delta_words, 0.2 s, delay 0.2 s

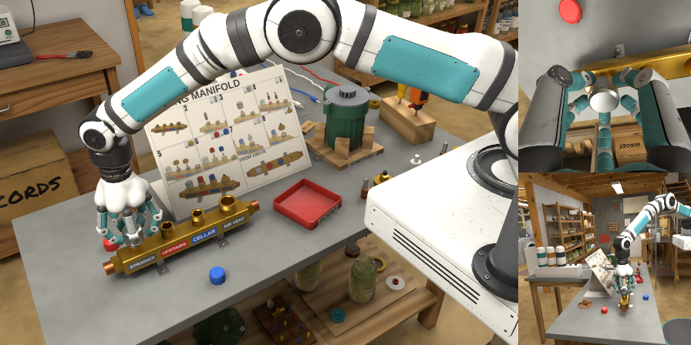R -290 665 717, 0 100 0, 84 0 -54, 46, tips 0 -31 147, 28 -9 147, 19 25 147, -17 24 147, -28 -9 147. Base. Camera 783, -2 59 81, 100 4 0

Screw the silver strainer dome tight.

R left 1 away 1 ccw 8 close 22t500508499i496501499m494493499r502497499l502500499
